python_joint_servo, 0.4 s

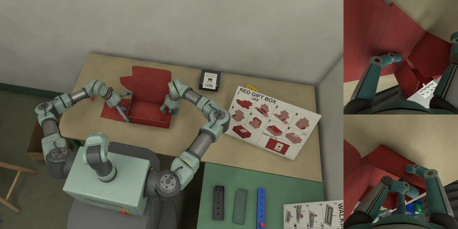R joints 87 30 -98 89 -114 88 31, 536 -116 836, -1 14 -99, -100 -4 0, 35, tips 0 28 102, 19 10 147, -23 15 147. L joints 61 43 -74 89 -105 72 -12, 522 147 776, 3 -56 -83, 88 -37 29, 132, tips 0 105 133, 6 -3 143, -97 -55 128. Torso joints 315. Base. Camera -200 -277 2163, 47 10 -88, 21 -98 0
right.servo_j([1.516, 0.521, -1.704, 1.556, -1.983, 1.531, 0.533])
right.gripper.move(0.035)
right.move_thumb(0.000, 0.028, 0.102)
right.move_index(0.019, 0.010, 0.147)
right.move_middle(-0.023, 0.015, 0.147)
left.servo_j([1.063, 0.759, -1.289, 1.557, -1.840, 1.265, -0.201])
left.gripper.move(0.132)
left.move_thumb(0.000, 0.105, 0.133)
left.move_index(0.006, -0.003, 0.143)
left.move_middle(-0.097, -0.055, 0.128)
torso.move(0.315)
base.move(0.000, 0.000, 0.000)

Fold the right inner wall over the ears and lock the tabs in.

right.servo_j([1.547, 0.462, -1.767, 1.543, -2.041, 1.585, 0.571])
right.gripper.move(0.031)
right.move_index(0.018, 0.010, 0.146)
right.move_middle(-0.020, 0.011, 0.145)
left.servo_j([1.050, 0.748, -1.293, 1.540, -1.840, 1.256, -0.206])
left.gripper.move(0.140)
left.move_thumb(0.000, 0.101, 0.136)
left.move_index(0.023, -0.006, 0.149)
left.move_middle(-0.097, -0.052, 0.129)
